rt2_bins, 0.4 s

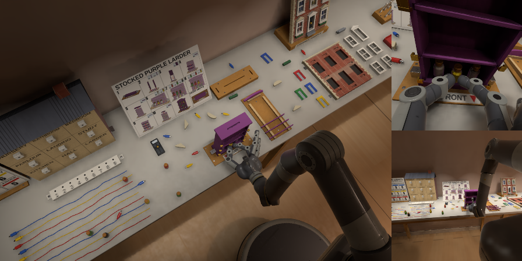R 665 -83 45, 90 -25 -37, -22 -97 12, 4, tips 0 -15 176, 30 125 157, 0 12 177, -30 124 157. Base. Camera 464 342 1300, 28 -26 -92, -68 -74 0

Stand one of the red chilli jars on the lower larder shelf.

0 135 127 127 128 128 128 248 128 128 128 128 129 127 128 128 128 128 128 128 128 128 128
